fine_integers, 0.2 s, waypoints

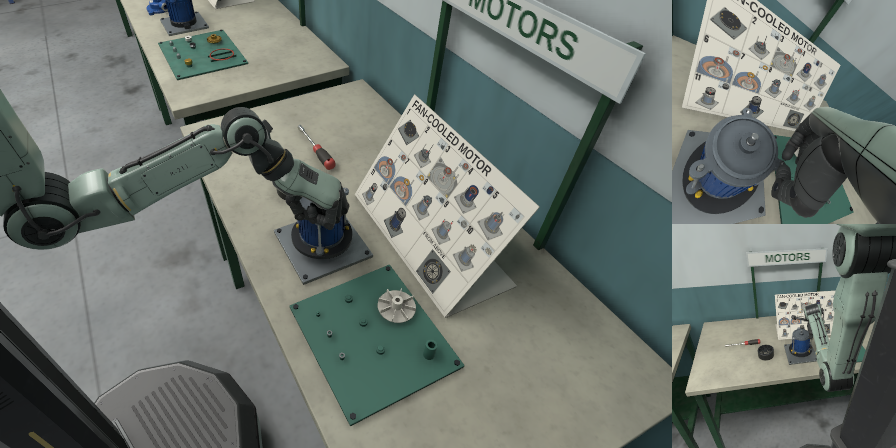R 501 -181 140, -1 0 -100, 67 -74 -1, 0, tips 22 42 129, 24 71 130, 8 52 86, -13 48 77. Base. Camera 77 -704 835, 46 51 -72, 74 -67 0
50117,-18139,13988,-29264,-11279,92,46,2201,4164,12918,2417,7059,13047,795,5182,8641,-1324,4829,7694,0,0,0

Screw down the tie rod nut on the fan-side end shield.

50305,-18239,14050,-27689,-14835,-77,61,2217,4171,12919,2403,7046,13029,792,5228,8857,-1326,4823,7862,-3,3,0
